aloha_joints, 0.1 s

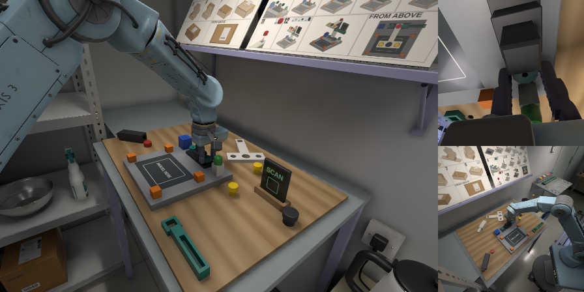R joints 15 40 -7 89 -11 61 -91, 592 -191 63, 0 0 -100, 78 -63 0, 31. Torso joints 465. Camera 43 -358 392, 87 19 -44, 24 -97 5
[0.264, 0.692, -0.122, 1.550, -0.195, 1.063, -1.588, 0.43, 0.465]

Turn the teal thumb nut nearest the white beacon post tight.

[0.365, 0.683, 0.012, 1.557, -0.289, 1.049, -1.974, 0.43, 0.465]
